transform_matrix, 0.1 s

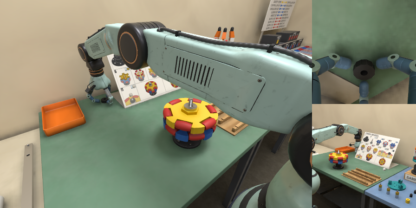R 700 -35 5, 9 -9 -99, 99 6 8, 48, tips 0 -32 133, 28 16 133, -28 16 132. Base. Camera 41 247 376, 61 -60 -51, -71 -71 -2
matrix: -0.054 0.995 0.088 0.700 0.994 0.062 -0.090 -0.035 -0.095 0.082 -0.992 0.005; gripper: 0.048; thumb: 0.000 -0.032 0.133; index: 0.028 0.016 0.133; middle: -0.028 0.016 0.132
base: 0.000 0.000 0.000

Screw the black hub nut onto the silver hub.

matrix: -0.054 0.994 0.091 0.700 0.994 0.062 -0.090 -0.035 -0.095 0.085 -0.992 0.001; index: 0.028 0.015 0.133; middle: -0.027 0.016 0.132
